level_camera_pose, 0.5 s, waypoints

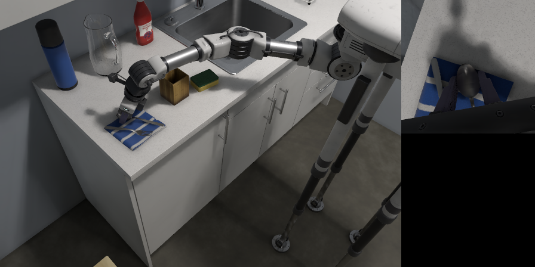R -248 891 826, -38 92 8, 22 0 98, 35. Camera 909, 1 77 64, 100 -2 0
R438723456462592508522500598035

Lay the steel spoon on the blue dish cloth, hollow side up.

R438724456462592508522500598046
